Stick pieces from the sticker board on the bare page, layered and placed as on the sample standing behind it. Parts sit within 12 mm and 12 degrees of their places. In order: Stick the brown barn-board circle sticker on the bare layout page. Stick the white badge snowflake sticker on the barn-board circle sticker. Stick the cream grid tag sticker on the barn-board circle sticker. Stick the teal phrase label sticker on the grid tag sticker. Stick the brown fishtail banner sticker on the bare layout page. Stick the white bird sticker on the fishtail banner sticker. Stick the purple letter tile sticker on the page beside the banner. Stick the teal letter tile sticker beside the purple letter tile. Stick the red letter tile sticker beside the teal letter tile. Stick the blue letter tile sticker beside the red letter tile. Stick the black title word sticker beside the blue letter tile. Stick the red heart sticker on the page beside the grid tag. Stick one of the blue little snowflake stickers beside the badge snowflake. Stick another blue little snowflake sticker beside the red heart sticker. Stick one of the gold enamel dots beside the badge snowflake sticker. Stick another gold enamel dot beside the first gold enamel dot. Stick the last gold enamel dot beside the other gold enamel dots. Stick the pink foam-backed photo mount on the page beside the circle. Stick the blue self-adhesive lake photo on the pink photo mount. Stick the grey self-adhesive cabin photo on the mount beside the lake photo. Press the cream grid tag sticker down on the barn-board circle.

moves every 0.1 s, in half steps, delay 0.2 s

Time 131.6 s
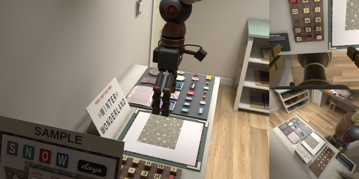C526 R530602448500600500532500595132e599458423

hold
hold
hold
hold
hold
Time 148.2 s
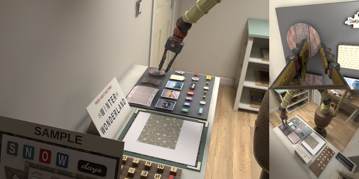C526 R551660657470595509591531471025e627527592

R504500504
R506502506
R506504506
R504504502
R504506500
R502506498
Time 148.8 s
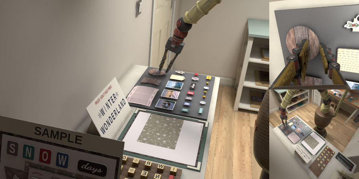C526 R552662659470595509591531471025e627528593

R502506498
R502504498
R502502498
R502500498
R500500496
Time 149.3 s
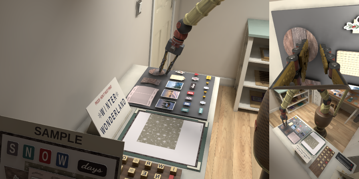C526 R552664659470595509591531471025e626530594

R500500496
R502500498
R502500498
R502500498
R502500498
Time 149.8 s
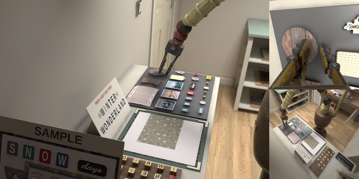C526 R552665659470595509591531471025e626530594

R502500498
R502502498
R502496498
hold
R500496498
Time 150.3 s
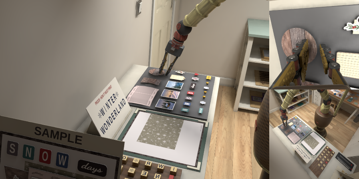C526 R552666659470595509591531471025e626531594

hold
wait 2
R494494498
R490492501
R490492501
R498492498
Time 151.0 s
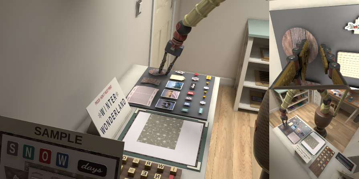C526 R550665659470595509591531471025e626531594

R498490500
R500490498
R500486498
R500482498
R498482500
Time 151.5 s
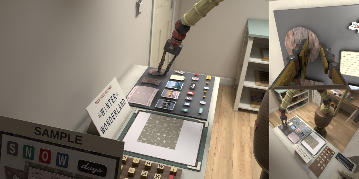C526 R549664659470595509591531471025e625530594

R496482500
R492486500
R490488501500500498487
R488500501495500484500
R486510503492500472475
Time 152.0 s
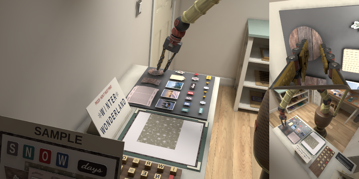C526 R548661660471595509591530471025e625530593

R486518503490500465500
R488516503490500465500
R496508500495500478500
R502500498500500492500
hold
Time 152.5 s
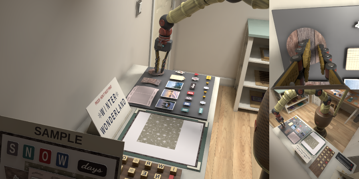C526 R544665661497600501595503470008e614543597

R502494498
hold
hold
R502482498
R506468496500500504526
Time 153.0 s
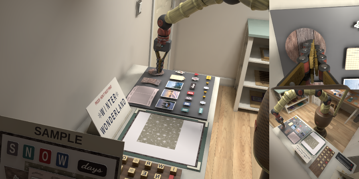C526 R545665661497600501595503470000e614544597

R515460491505500516500
R529468486508500528500
R531486484510500535500
R523506491510500535500
R512512495507500522500
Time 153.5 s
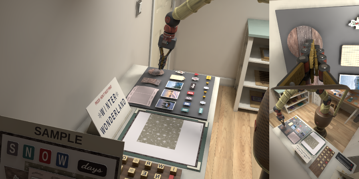C526 R549658659480598506593521471001e623530593

R504504500
hold
hold
hold
hold
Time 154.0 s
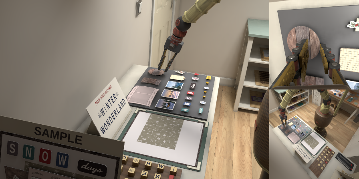C526 R550660659471595509591531472026e626528593

hold
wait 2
R502502498
R502506498
R502508500500502500500
R500506500
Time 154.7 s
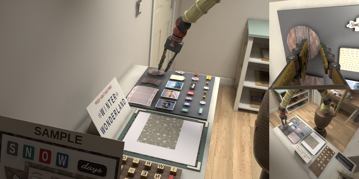C526 R550661659471595509591531472026e626528593

R500506500
R500506498
R502506498
R502504498
R502502498
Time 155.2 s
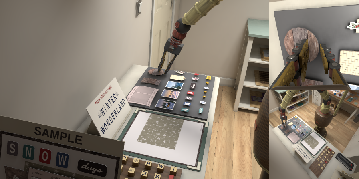C526 R550664659471595509591531471026e625530594

R502500498
R502502498
hold
R502502496
hold
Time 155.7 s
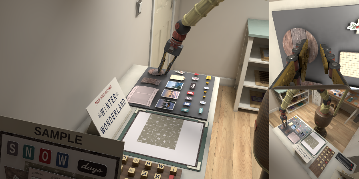C526 R550665659471595510591531471026e625531594

R502502496
R502504496
R502496498
hold
R500496498
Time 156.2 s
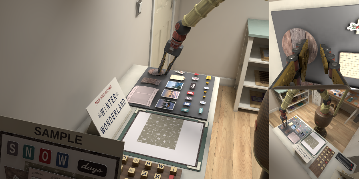C526 R550666659471595510591531471026e625531594

hold
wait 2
R496496498
R492494498
R492494500
R496494500
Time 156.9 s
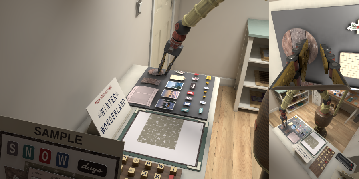C526 R550666659471595510591531471026e625532594

R498492500
R498490500
R498488500
R498486500
R496482500
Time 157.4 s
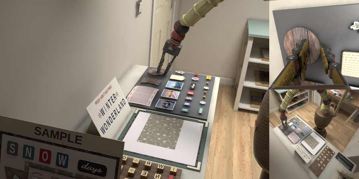C526 R549665659471595509591530471026e624532594

R496482500
R498488500
hold
hold
hold
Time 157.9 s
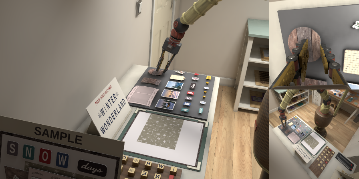C526 R548663660471595510591531471026e625531594

hold
R500490498
R498484498
R496482500
R494486500
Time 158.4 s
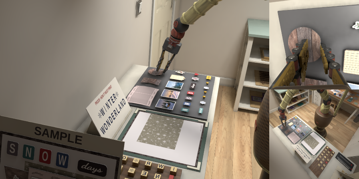C526 R548662660471595510591531471026e625530594

R492488500
R490492501500500498486
R490502501495500486500
R490512501490500473474
R492520502490500465500
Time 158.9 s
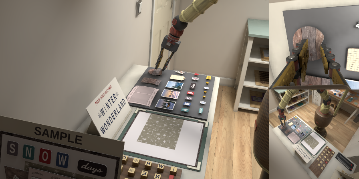C526 R546660661472596509591529471026e623532594

R492520502490500465500
R498510500495500478500
hold
hold
hold
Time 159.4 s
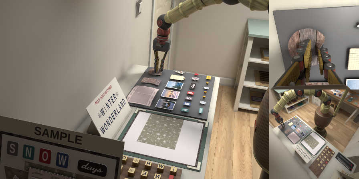C526 R543665662497600501595503469005e614544597

R502498498500500500500
hold
R500496498
R502482498
R502464496
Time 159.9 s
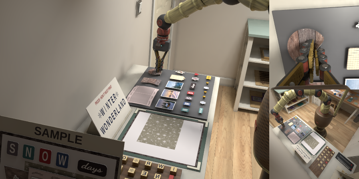C526 R544664661497600501595503469000e613544597

R502438496
R501422488
R500420462500500502500
R498434430500500504500
R496460402502500504500
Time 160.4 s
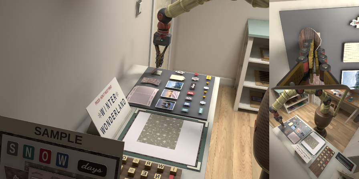C526 R544652660496600502595504469000e616534593

R495482388500500504500
R497498382500500504500
R497496386500500504500
R497496384500498504500
R497496384500498506500
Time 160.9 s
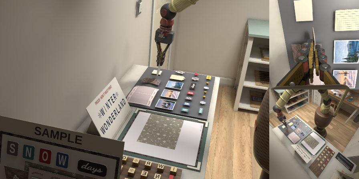C526 R542646634492600504595509470000e619518577

R497496384500500506500
R497496384500500506500
R495496384
R497498386500500504500
R497496386500500506500
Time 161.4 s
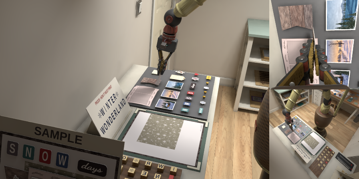C526 R541645603487599505594514470000e622509561

R497496386500500506500
R497496386500500506500
R497498388498498504500
R497498388498498506500
R497496388500500506500
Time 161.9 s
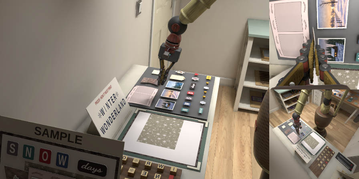C526 R540646573483598507594519471000e624504545

R497496388500500506500
R497496388500500506500
R495496388
R497498388500498504500
R497502388500498506500
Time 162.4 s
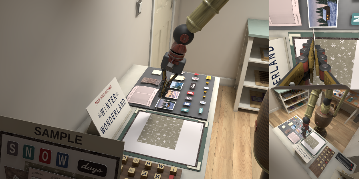C526 R539645543478597508593524471000e626502531

R497510392500500506500
R498518402498500506500
R499524416498498506500
R498520438500498506500
R501514458500500504500
